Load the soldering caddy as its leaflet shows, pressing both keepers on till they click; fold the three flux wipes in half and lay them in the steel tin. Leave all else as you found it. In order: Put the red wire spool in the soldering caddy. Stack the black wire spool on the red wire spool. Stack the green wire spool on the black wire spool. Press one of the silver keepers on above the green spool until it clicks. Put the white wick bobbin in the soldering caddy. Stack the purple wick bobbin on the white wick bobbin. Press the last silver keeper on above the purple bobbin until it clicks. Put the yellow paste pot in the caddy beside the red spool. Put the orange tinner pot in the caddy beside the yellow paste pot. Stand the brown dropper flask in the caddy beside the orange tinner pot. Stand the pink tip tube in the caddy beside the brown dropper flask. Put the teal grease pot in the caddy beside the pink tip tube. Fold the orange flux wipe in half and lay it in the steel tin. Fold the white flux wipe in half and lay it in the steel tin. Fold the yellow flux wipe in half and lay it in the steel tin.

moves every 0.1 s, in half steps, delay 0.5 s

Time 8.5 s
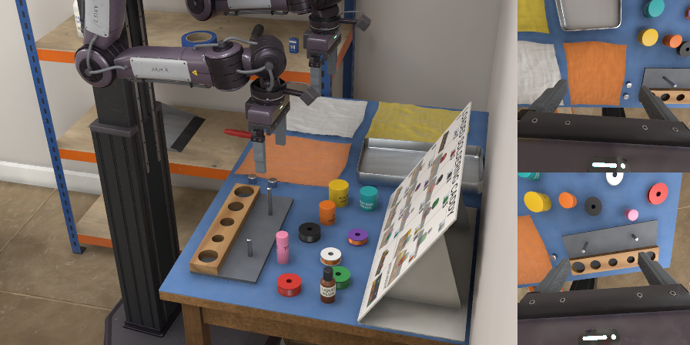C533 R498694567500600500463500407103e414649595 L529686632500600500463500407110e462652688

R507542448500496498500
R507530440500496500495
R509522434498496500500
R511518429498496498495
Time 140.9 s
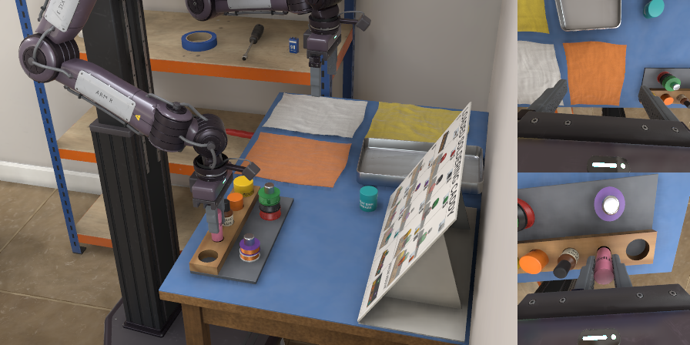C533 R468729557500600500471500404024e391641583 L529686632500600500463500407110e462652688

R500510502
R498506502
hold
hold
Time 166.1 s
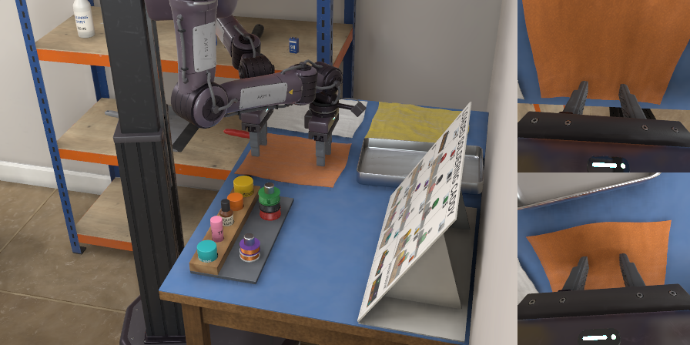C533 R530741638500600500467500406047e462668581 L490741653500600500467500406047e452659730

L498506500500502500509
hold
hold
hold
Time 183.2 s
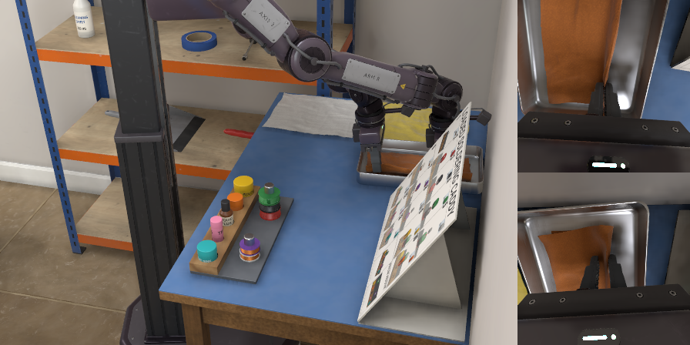C533 R602741615515599497478500403014e515650592 L561741625515599497477500403008e488664686

R496494494 L496494494
R493492488 L495492488
R491488484 L493490484
R491484484 L493484484
R493478484 L495480486
R495476488 L496478490
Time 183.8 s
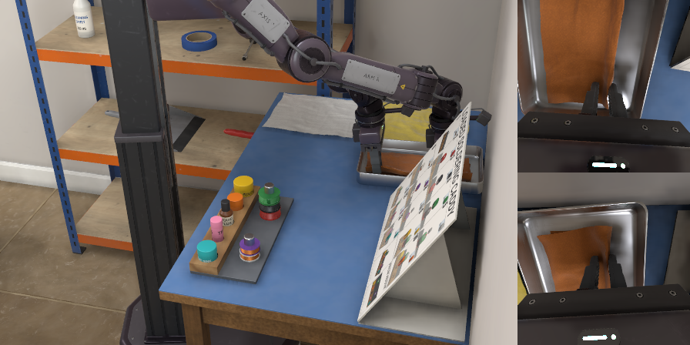C533 R602741615515599497478500403014e514650592 L561741625515599497477500403014e488664686

R496476494 L496476494
R496476500 L498476498
R498474502 L498476504
R498474504 L498474506
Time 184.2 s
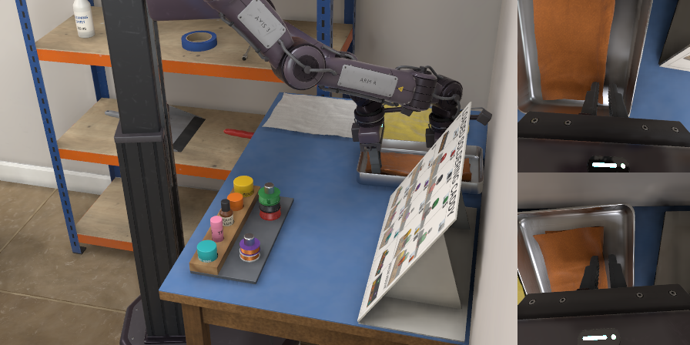C533 R601738612515599497478500403014e512652589 L560738621515599497478500403014e489663685

R498474506498500500505 L500474508500500500505
R501476512 L501476512
R503476516500500498510 L501478514500500500510
R501478516 L503480516
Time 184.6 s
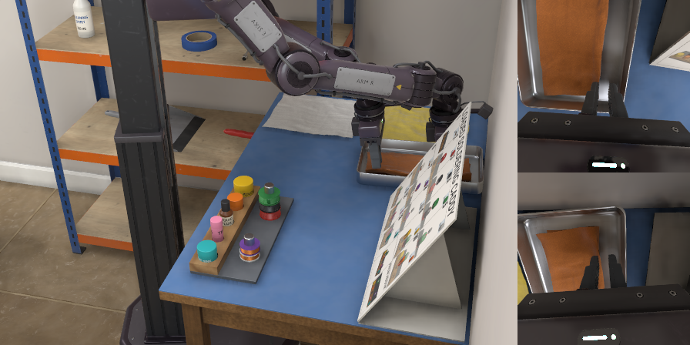C533 R601733610515599497478501402014e509655587 L560733620515599497477500403014e488663685

R501480516500500500504 L503480516500500500509
R501480516 L501480516
R501480514 L501482514
R500486510 L501488512
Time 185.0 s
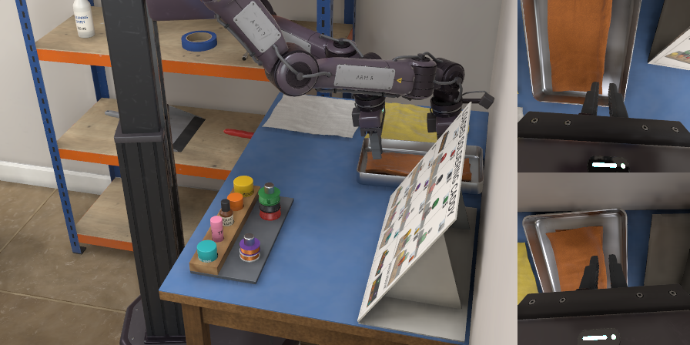C533 R602728612515599496478500402023e508655587 L560728622515599497477500403014e487664686

R500490508 L500492506
hold
hold
L498498502
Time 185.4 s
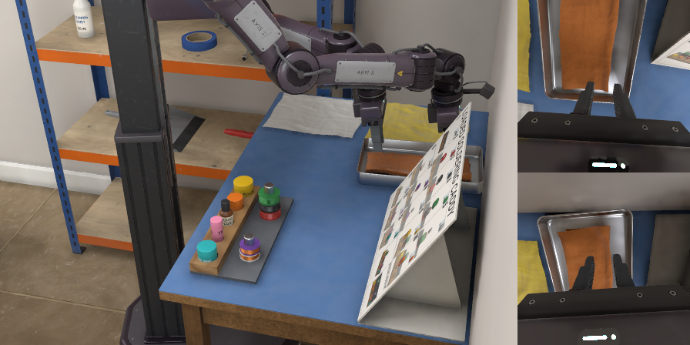C533 R602724615515599496478500402028e509655589 L561724625515599497477500403029e486665688

hold
B500500501
B500500508
B500501522
B500501538
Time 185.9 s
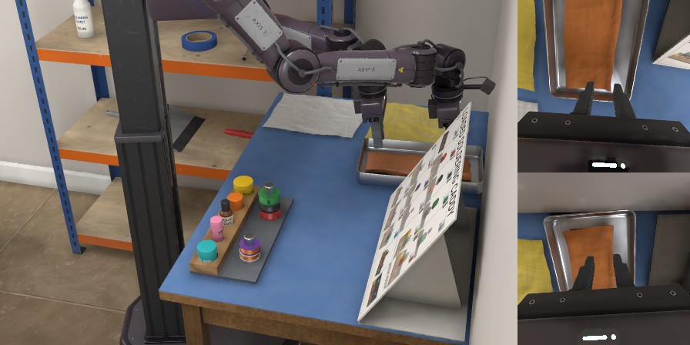C533 R603723617515599497478500402028e509654590 L562723626515599497477500403029e486665688

B500502552
B500502562
B501503567
B501503568
B500502566
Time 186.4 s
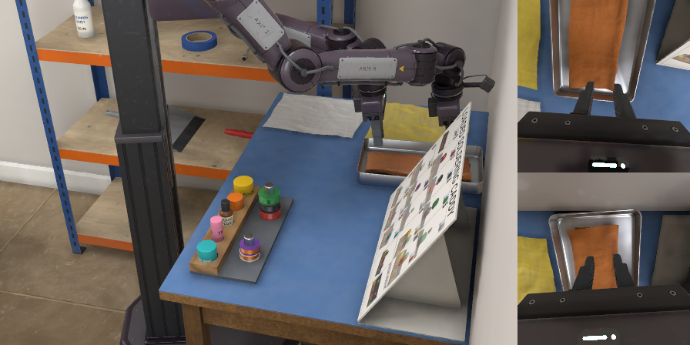C533 R603723621515599497481500402028e511654591 L562723629515599497480500402029e484665690

B500502561
B500502551
L498498498 B500501538
B500501522
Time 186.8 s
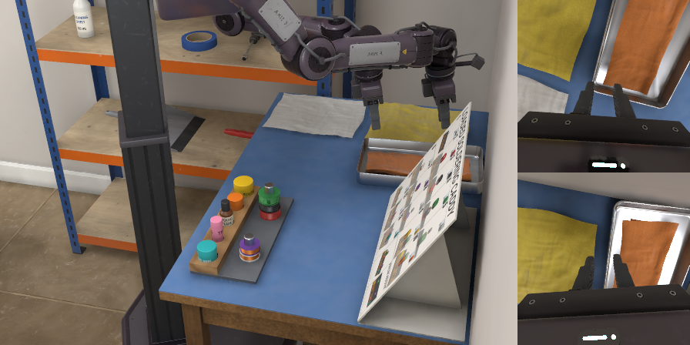C533 R604723650516599500499500400028e519654604 L562723651515599500498500400029e475665696

B500500508
hold
hold
hold
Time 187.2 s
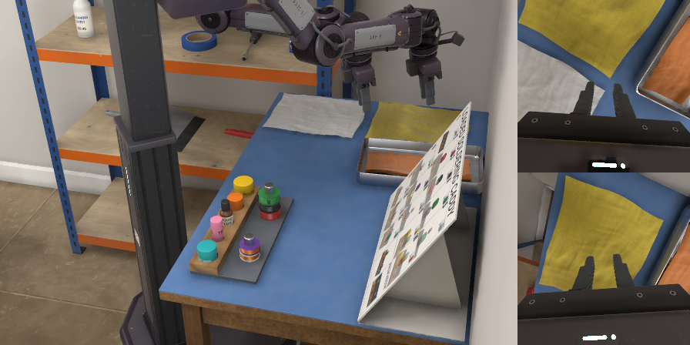C533 R600723680516599503517500401028e524654619 L558723673515599503517500401029e464665701

hold
hold
R492498500500502500500 L492500504500502500500
R484500501500504502503 L482500509500506500503
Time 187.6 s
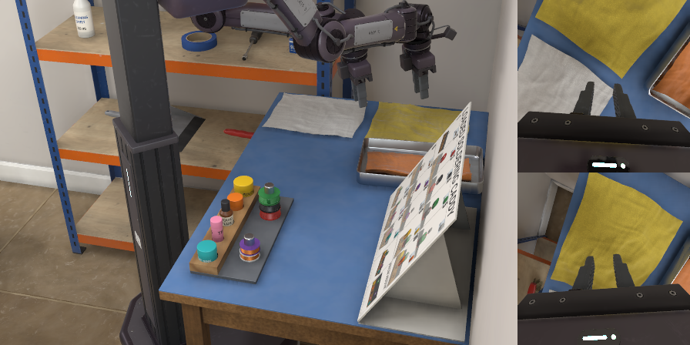C533 R598723686515599503521500402028e525654622 L557723678515599503521500402029e462665702

R470500503500510502500 L469500518500510502500
R458502506500514502506 L459502526500512504505
R450502508500516504500 L453504530500514504500
R444502509500518506500 L449504532500516504503
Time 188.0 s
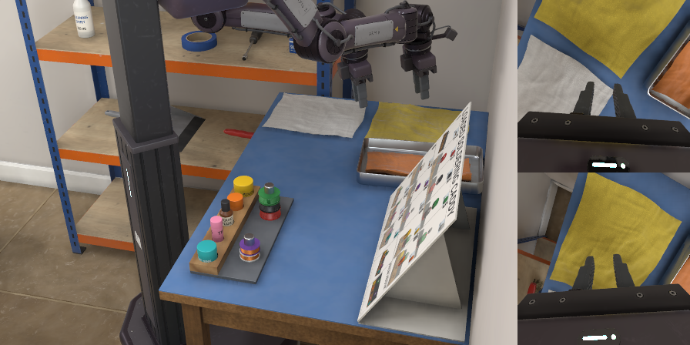C533 R598723686515599503521500402028e525654622 L557723677515599503521500402029e462665702

R444504511500518504500 L447504533500518504500
R446504509500518504505 L449504532500518504500
R446504507500518506500 L449504532500516506500
R444504507498518506503 L449504530500516506505
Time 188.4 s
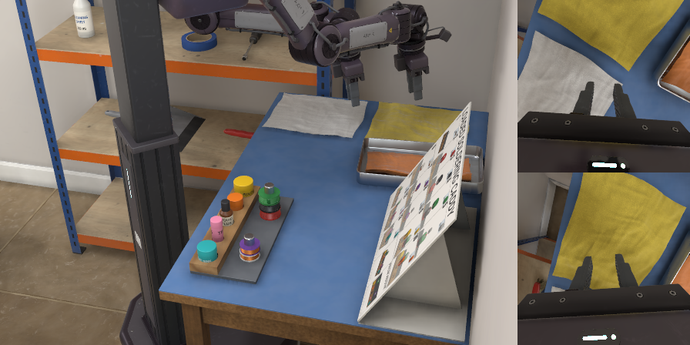C533 R593723687514599503514501401034e521656622 L551723681513599502514501401034e456666703

R444504509500518504500 L449504530500516504500
R446504509500518504500 L449504532500516504500
R446504509500518506500 L449504532500518506500
R450502508500516506500 L453504528500516504500
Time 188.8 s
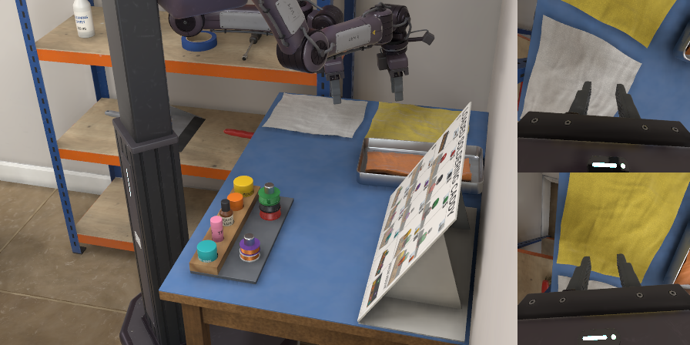C533 R581724689511599501501501400039e515660621 L541724689511599501501501400037e446668704

R468502504500510502500 L471502517500508502500
R490500500500504500503 L488500505500502502503
R498500498500500500504e508498500 L498498500500502502504
R482504501500504502500e502500498 L484502509502506502500
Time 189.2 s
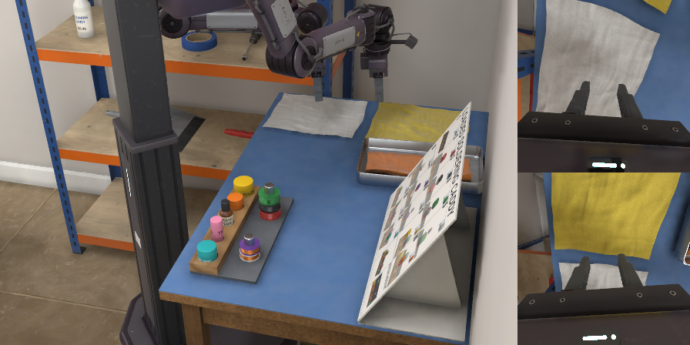C533 R569725691507600500487501401042e509662620 L530725696507600500488500401042e436668702

R462508504500510504500 L463506522502510502500
R448512508502512504500 L449512528500512504500
R446514511502510504500 L447516529500512504500
R454522508500508504500 L453520524500512504500
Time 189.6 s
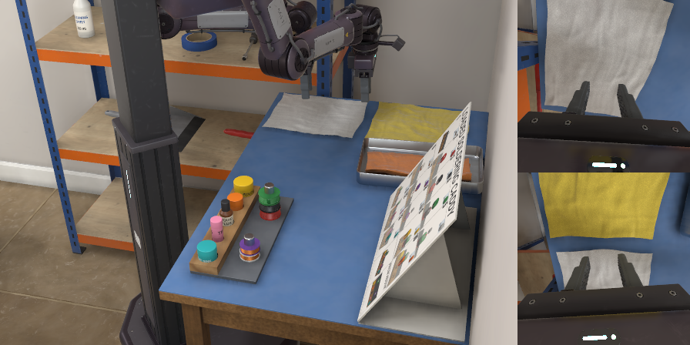C533 R562726693505600499478500402042e506663620 L523726700505600499481500402042e431667700

R466528508500508502500 L459526522502510504500
R476534503 L473534515
R486534501502502502500e504498502 L482538509500504502500
R494528500e510498502 L490532502
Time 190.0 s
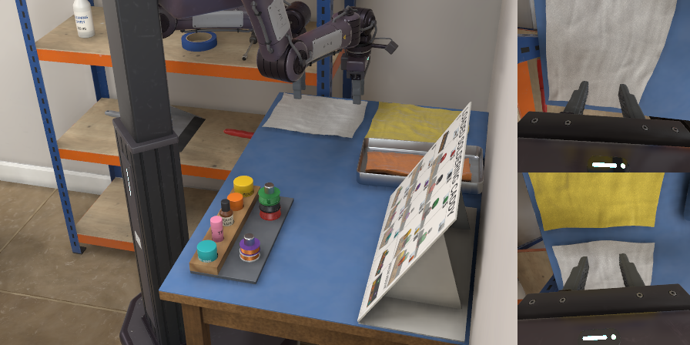C533 R556728694502600500473500404046e504663619 L517727705503600499474500403046e426667699

R500518498 L498522498
R500508498500500500500 L500510498
hold
R498498498
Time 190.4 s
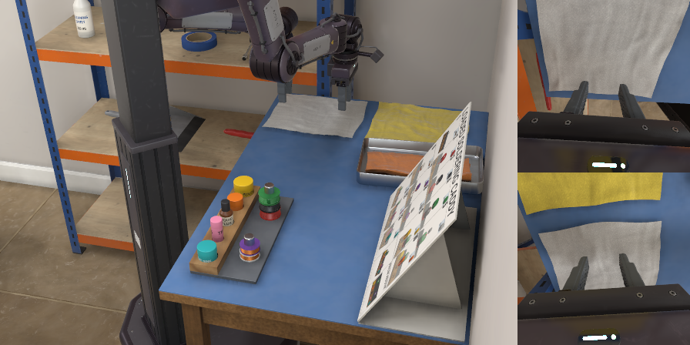C533 R548734696501600500468500405046e501664620 L508733710501600500468500405046e421665701

hold
hold
hold
L502498496
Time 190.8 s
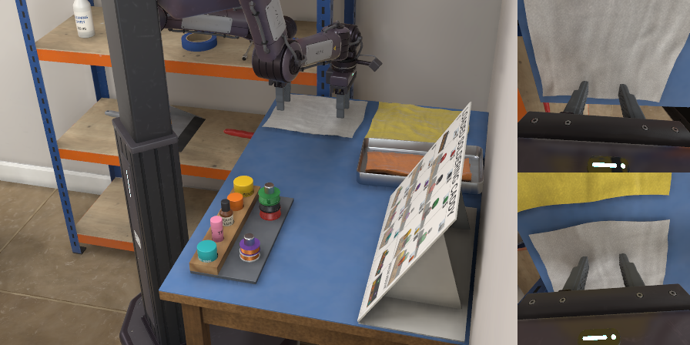C533 R547739696500600500467500406046e502664620 L507739710500600499467499406046e421665704

R502500496 L502498494
hold
hold
L500500498
hold
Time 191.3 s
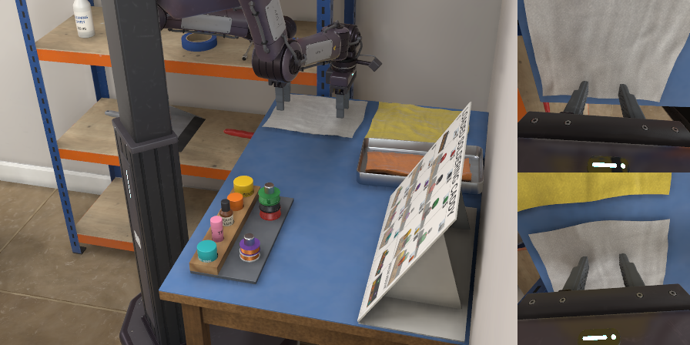C533 R547739696500600500467500406046e502664620 L507739710500600499467499406046e421665704

hold
R500500498 L498500498
R500502498 L498504498
R498506498 L498508498
R498510498 L500510498
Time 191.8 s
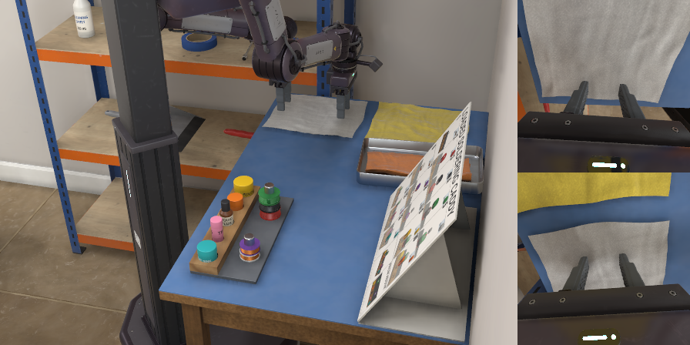C533 R547739696500600500467500406046e502664620 L508739710500600499467499406046e421665704

R500512498 L500512498
R500512500 L500512498
R498510498 L498512500
R498508498 L498510500
R500506498 L500506498
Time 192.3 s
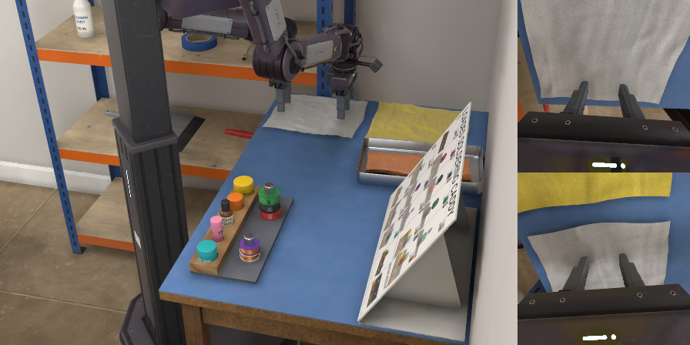C533 R548740696500600500467500406046e502664620 L507740710500600499467499406046e421665705

R500502498
hold
hold
hold
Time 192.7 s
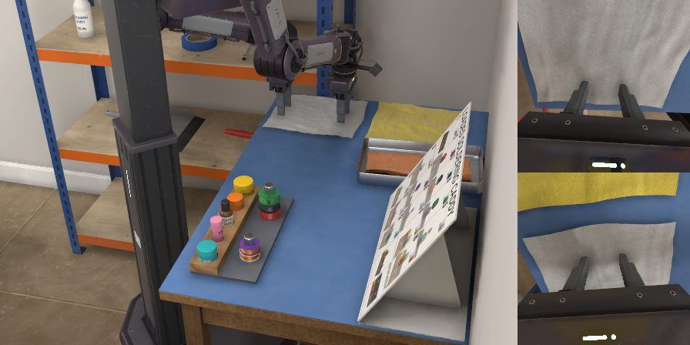C533 R548743696500600500467500406046e503663621 L507743710500600500467499406046e422665706

R498502498500500500495 L500504496500500500495
hold
R500502498500500500495
hold
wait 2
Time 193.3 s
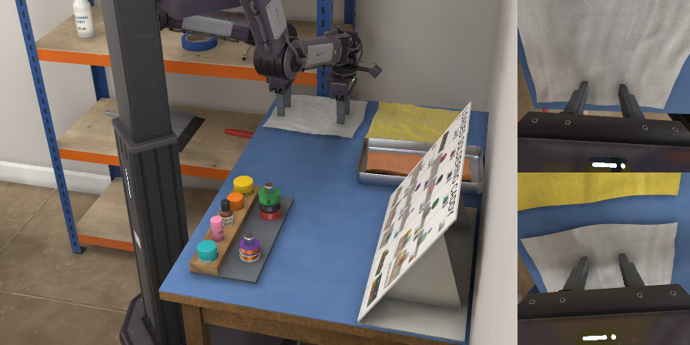C533 R548743696500600500467500406046e503663621 L507743710500600500467500406046e422665707

R498502496500500500494 L500504498500500500494
hold
hold
R498502498500500500495 L500504498500500500495
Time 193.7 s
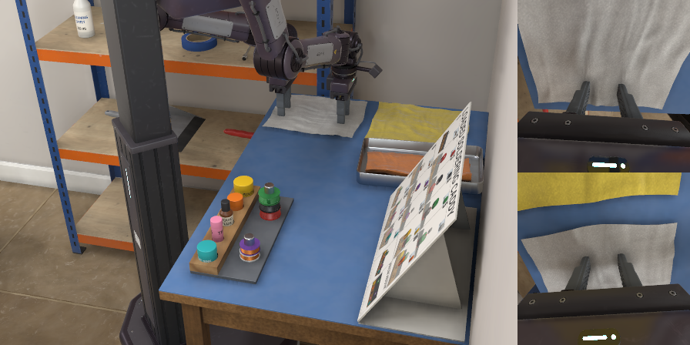C533 R548743696500600500467500406042e503663621 L507743710500600500467500406041e422665707

hold
R500502498500500500495 L498504498500500498494
hold
hold
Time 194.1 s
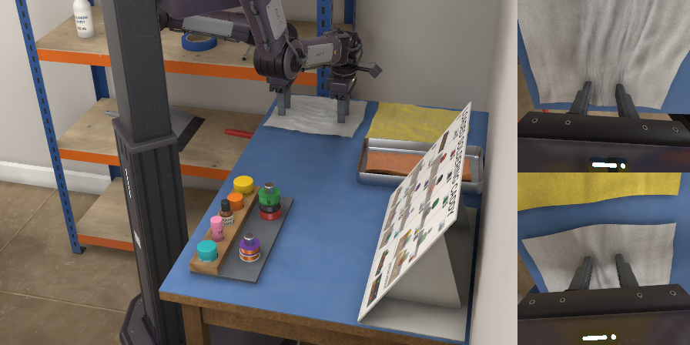C533 R548743696500600500467500406036e503663621 L507743710500600500467500406036e422665707

R500502496500500500494 L498504498500500502495
hold
hold
R498502498500500500495 L498504498500500500495
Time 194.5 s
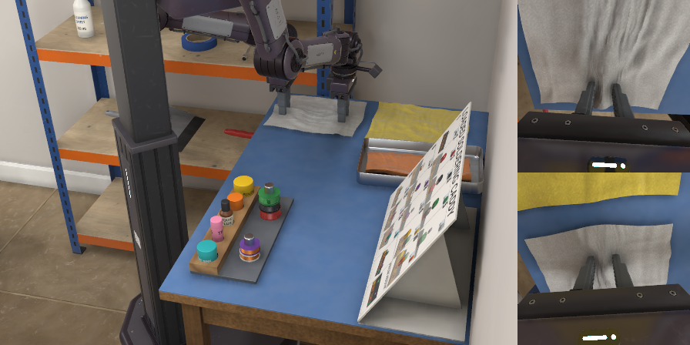C533 R548743696500600500467500406026e503663621 L508743710501600500467500406026e422665707

hold
R498502498500500500495 L498504498500500500494
hold
R498502496500500500497 L498504498500500500497
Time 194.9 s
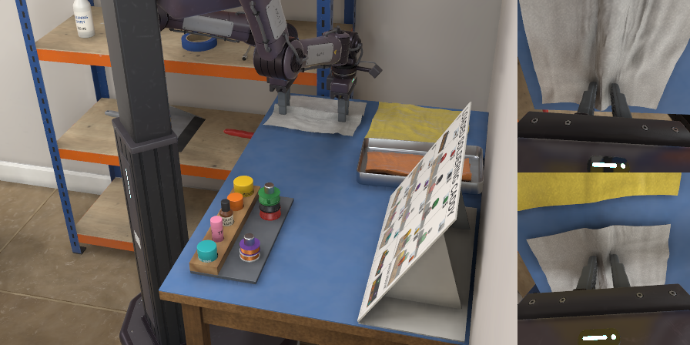C533 R548743696500600500467500406021e503663621 L508743710500600500467500406021e422666707

hold
L498504498500500500497
hold
L496504498500500500506
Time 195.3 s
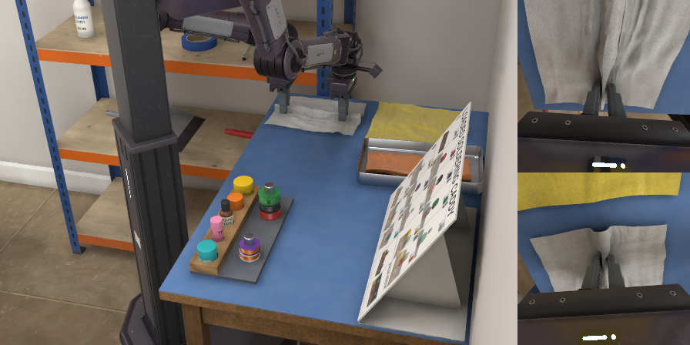C533 R548743696500600500467500406011e503663621 L508743710500600500467500406011e422666707

hold
hold
hold
hold
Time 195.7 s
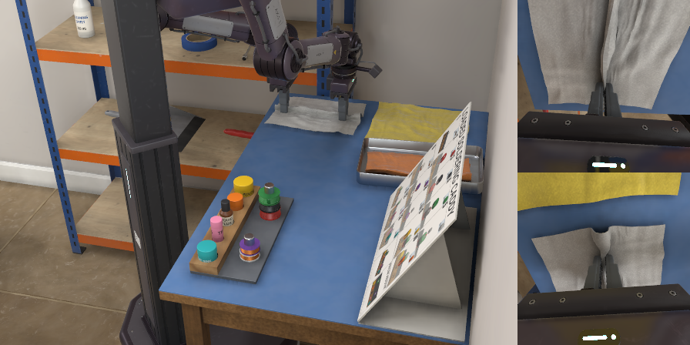C533 R548743696500600500467500406006e503663621 L508743710500600500467500406002e422665707

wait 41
R500502498500500500497 L498504496500500500497
hold
hold
L498504498500500502504
hold
L498504498500500500504
hold
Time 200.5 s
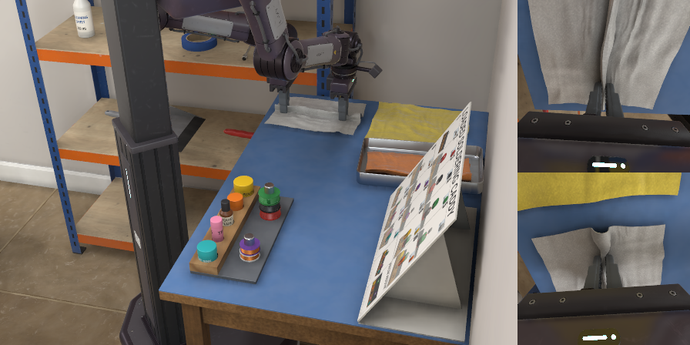C533 R548743696500600500467500406006e503663621 L508743710500600500467500406006e422665707

hold
hold
hold
hold
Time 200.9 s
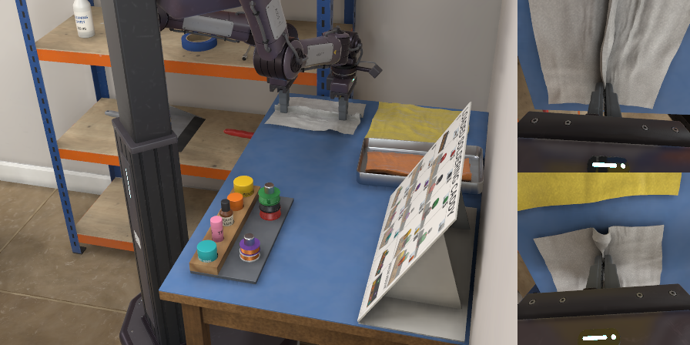C533 R548743696500600500467500405002e503663621 L508743710500600500467500406002e422666707

R498498496 L498498498
R498492496 L498492498
R498482498 L498480498
R500472498 L498468498
R498464498500500498500 L498462496
R498462498 L498460498500500498500
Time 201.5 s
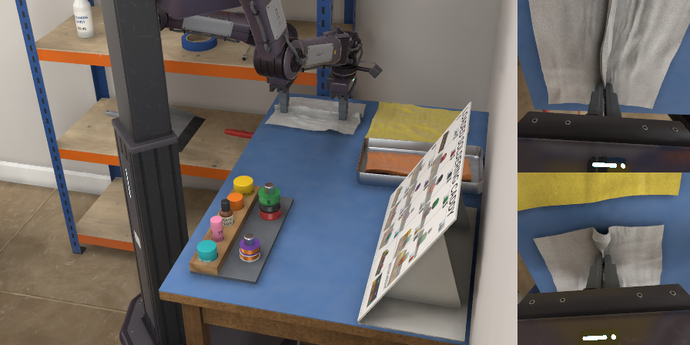C533 R548743696500600500467500405002e503663621 L508743710500600500466500406002e422665707

R498462498 L500460498
R500462498 L500460498
R502462500498500498500 L502462496500498500500
R502464500498498498500 L504462494500496498500
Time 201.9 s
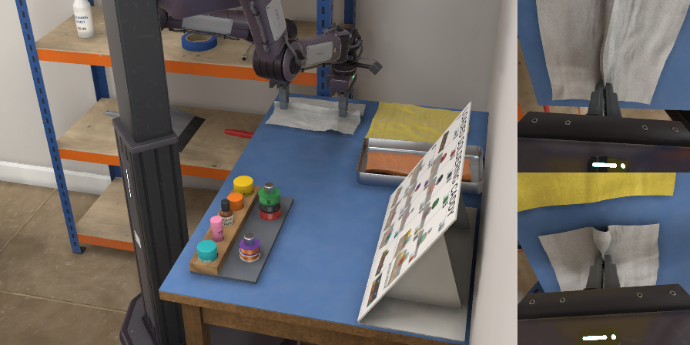C533 R548740696500600500467500406002e502664620 L508739710500600500467500406002e421665705

R506464498500496498500 L508464490500494498500
R508466496500494498500 L509468488500492498500
R512470497500492498500 L513470483500490498500
R518470499500490498500 L515472481500490496500
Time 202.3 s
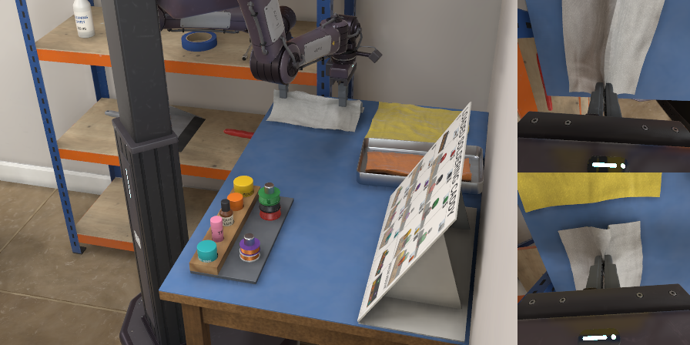C533 R547732696501600500467500406002e501664618 L508731710501600499467500406002e420665699

R522472499500486496500 L519474477500488496500
R524472497500484496500 L521476475500484496500
R526474497498484496500 L523478473500482496500
R528476497498482496500 L523478473498482496500
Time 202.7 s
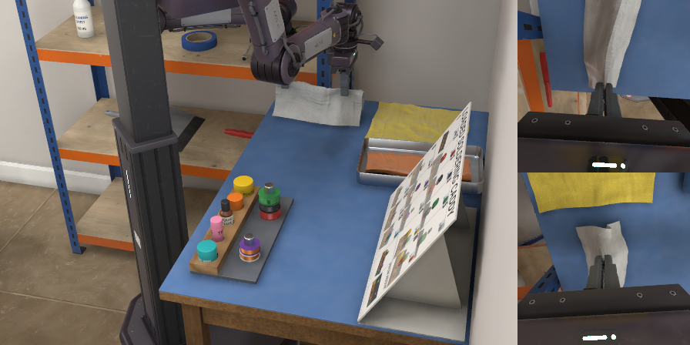C533 R549724696502600499470500405002e501664618 L509723708503600499471500404002e421665695

R528476497500482496500 L523478475498484496500
R528476497500482494500 L523476475500484496500
R526478499500484494500 L521478475500484496500
R522480499500486496500 L517482477500486496500
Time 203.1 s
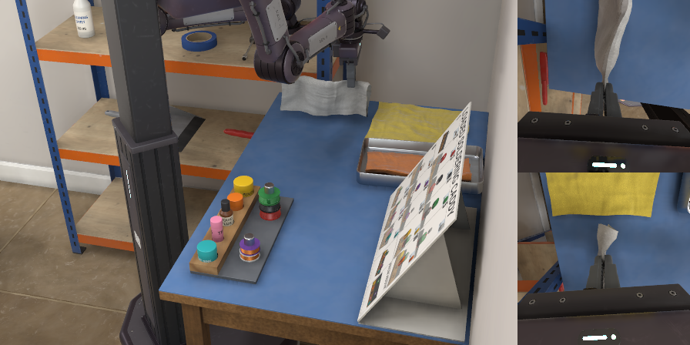C533 R553718696505600500480501402002e504664618 L513717703505600499480501402002e422666695

R516484499500490498500 L511486483500490496500
R508490500500494498500 L506492490500494498500
R502496498 L502496496
L500498498
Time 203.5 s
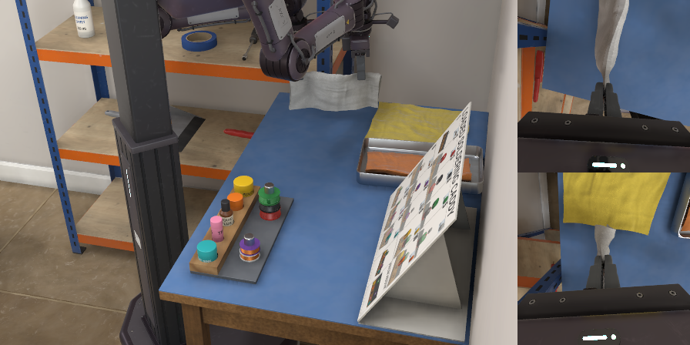C533 R560713695508600499493500400002e507663619 L519713698508600500493500400002e425666696

hold
hold
hold
hold
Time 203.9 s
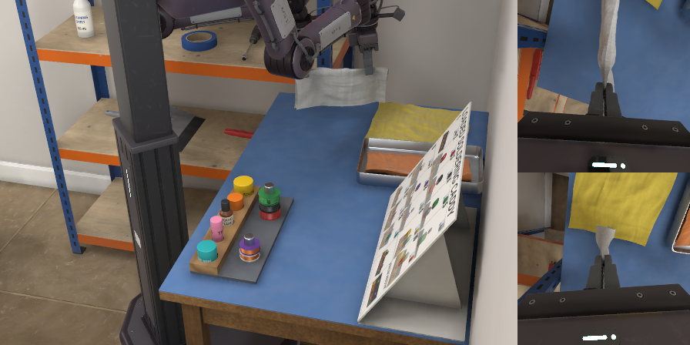C533 R564710695511599500501500400002e509662620 L522710694510599500501500400002e427667698

hold
L498500500
hold
hold
